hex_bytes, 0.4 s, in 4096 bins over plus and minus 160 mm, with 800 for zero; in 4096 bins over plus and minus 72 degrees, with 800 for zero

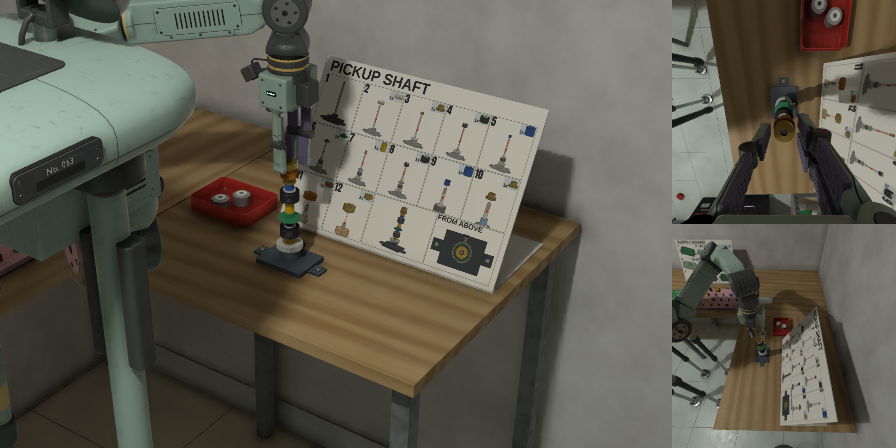R -64 760 1595, 0 100 0, 58 0 82, 34. Base. Camera 953, 1 48 88, 100 -1 0

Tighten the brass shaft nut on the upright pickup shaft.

8017FB7FB7FE8027AEFFF800800800
